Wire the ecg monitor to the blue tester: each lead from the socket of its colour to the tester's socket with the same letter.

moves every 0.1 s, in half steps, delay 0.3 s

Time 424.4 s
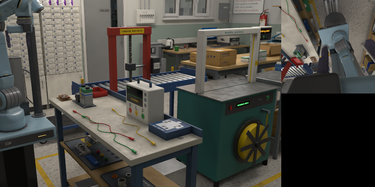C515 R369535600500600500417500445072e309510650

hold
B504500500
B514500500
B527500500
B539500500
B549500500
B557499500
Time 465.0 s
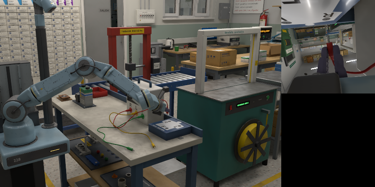C515 R538620611560549563425507566010e438563607

R500500500
hold
hold
R500506500
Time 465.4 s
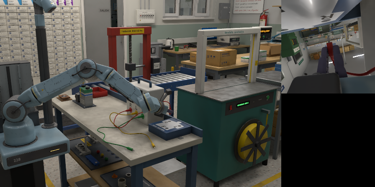C515 R542622613565544562431499573010e440565608

R498512500
R498518498498500500500
R498520498
R498520500e505510507
R498518500
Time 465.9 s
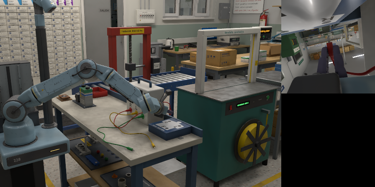C515 R542623613565544562431499573010e440565608

R500518500
R500518500
R500520500
R500524500498500500500
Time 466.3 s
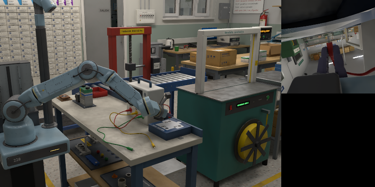C515 R542628613565544562431500572010e441567609

R500532500
R500540502
R500544502
R500542500
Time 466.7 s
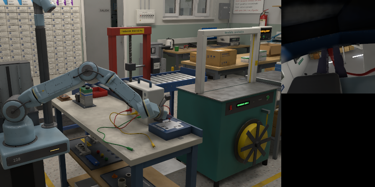C515 R542629613566543562431500573010e441568608

hold
R500532502
hold
hold
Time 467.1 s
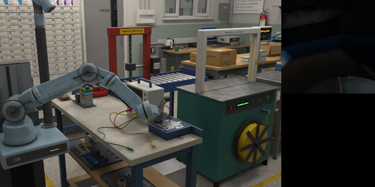C515 R542631613566542562431501573011e442570608

R500512502
R500504502497500505510
R502502500498500502506
R504496499
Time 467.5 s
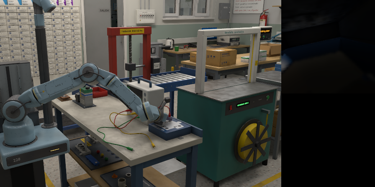C515 R542632613566542562431500573010e442570608

R502482500
R502468502
R502460502
R502464502
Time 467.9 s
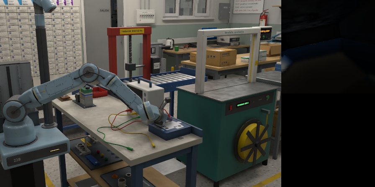C515 R542633613565544562431500573018e442570608

R499478504
R495492507
hold
hold
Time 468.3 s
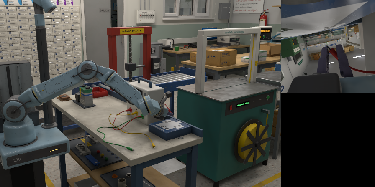C515 R543625613565544562431500573017e440566608

hold
R500502500500500500492
R500502500500500500492
R500500500500500500492
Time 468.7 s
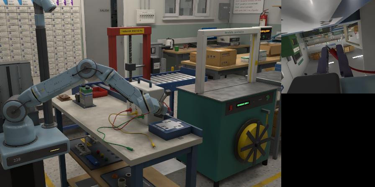C515 R542624614565544562431500573017e440565608

R500500500500500500494
R500500500500500500494
R500500500500500500494
R500504500500500500495
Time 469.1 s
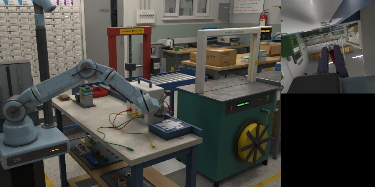C515 R542624614565544562431500573012e440565608

R500508500e503508506
R500512500
R500512500
R500512500
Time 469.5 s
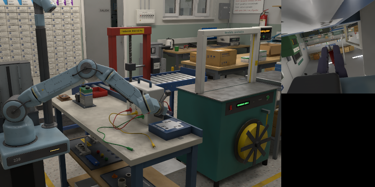C515 R542624614565544562431500573011e440565608

R500514500
R500510500
hold
hold
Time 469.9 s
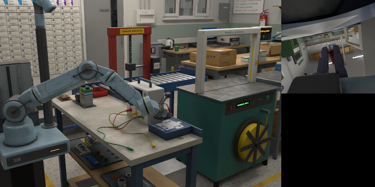C515 R542627614565544562431500573011e441567609

R500504500
R500508500
hold
hold
hold
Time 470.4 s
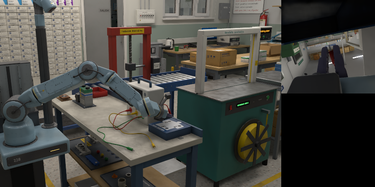C515 R542628614565544562431500573011e441568609

R500504500
R500506500
R500506500
hold
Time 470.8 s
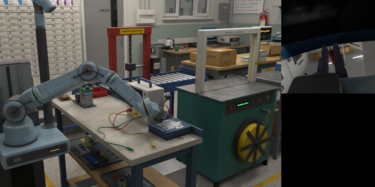C515 R542629614565544562431500573011e441568609

hold
hold
R500504500
R500506500
R500506500
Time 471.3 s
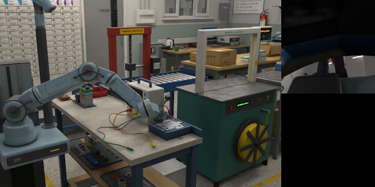C515 R542630614565544562431500573011e441569609

hold
hold
hold
R500502500
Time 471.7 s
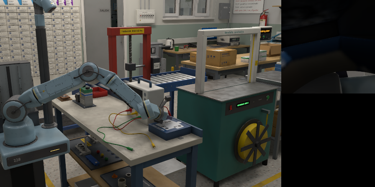C515 R542631614565544562431500573011e442569609

R500506500
hold
hold
R500500500
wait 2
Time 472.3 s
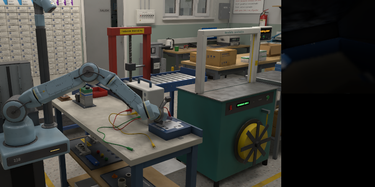C515 R542632614565544562431500573011e442570609

R500504500
R500506500
R500506498
hold
R500500500
hold
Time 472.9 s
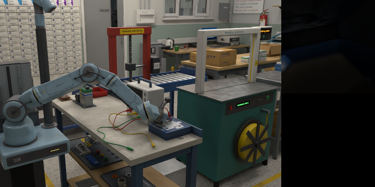C515 R542633614565544562431500573011e442570609

R500498500498498500500
R498488498496496501500
R493476495492494499500
R484470489481484497500
R472472483469474495500
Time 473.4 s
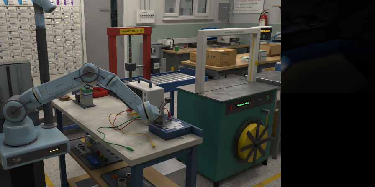C515 R542633614565544562431501572011e442570608

R463478476458466493500
R456486471454462492500e486472502
R454496468452460492500e487474504
R451502466450460495500e485474505
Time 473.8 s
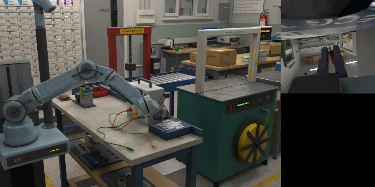C515 R539628612560550562425509565011e440565608

R451504466452460494500e483474507
R451506464450458493500e482472511
R453510464450458493500e480472516
R452510462450460493500e479472518
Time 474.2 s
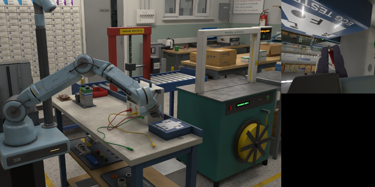C515 R528626605544571555410533530011e436559608

R455512463452460492500e478474522
R453512464452460492500
R455514463450460493500
R456514461450460493500
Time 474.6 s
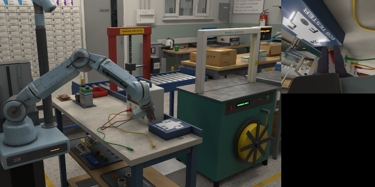C515 R519627598535585540409541492011e432553611

R456518461450460493500
R459520463452460492500
R461524466450460493500
R464530470452462492500
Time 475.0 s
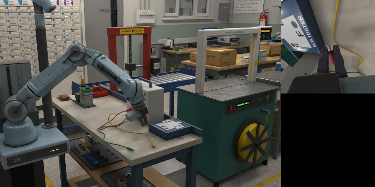C515 R508630588531594514423533446011e426547616

R471538477460470495500
R481542483471478497500
R490536490483486497500
R495528495494494499512
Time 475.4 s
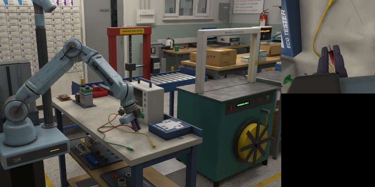C515 R499635580535593489445511417010e422542620

hold
R500504502
hold
hold
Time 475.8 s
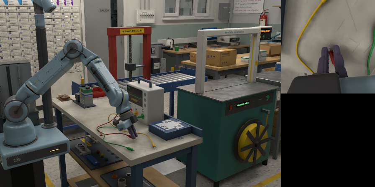C515 R496642578539590480455500411011e423543619

hold
R494502499500502498500
R486504501
R482506503500504500500
R480508504500504500500
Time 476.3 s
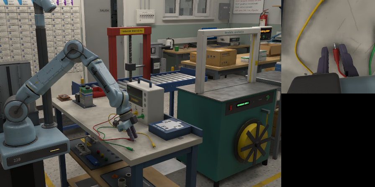C515 R496643578539590480455500411023e423543619

R485508505
R490506502500502500500
hold
hold
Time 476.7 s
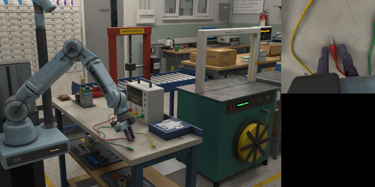C515 R493644579539590479453500412023e422542619

hold
R498504500500500500478
hold
hold
